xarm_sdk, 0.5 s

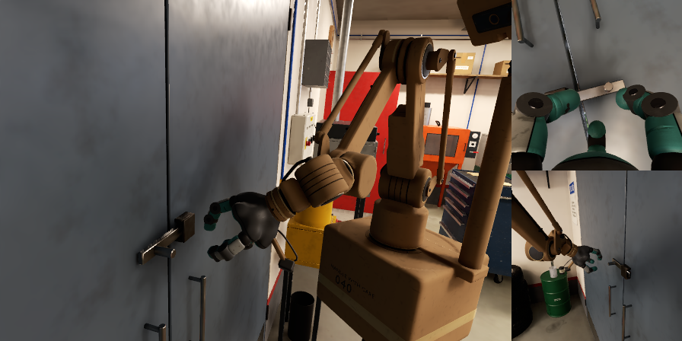R 639 57 1348, 64 -48 -60, 76 26 60, 44, tips 0 -32 119, 30 17 119, -27 15 119. Camera 840 543 1610, -47 -85 -23, -88 47 6
arm.set_servo_cartesian([638.8, 56.6, 1347.8, 135.0, 31.8, 81.2])
arm.set_gripper_position(282)
arm.move_thumb(0.0, -31.8, 118.9)
arm.move_index(30.1, 17.4, 119.4)
arm.move_middle(-26.7, 15.4, 118.9)

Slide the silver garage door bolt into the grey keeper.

arm.set_servo_cartesian([610.0, 66.9, 1365.4, 135.0, 31.9, 81.1])
arm.set_gripper_position(570)
arm.move_thumb(0.0, -55.6, 119.5)
arm.move_index(49.2, 28.5, 119.6)
arm.move_middle(-49.3, 28.5, 119.5)
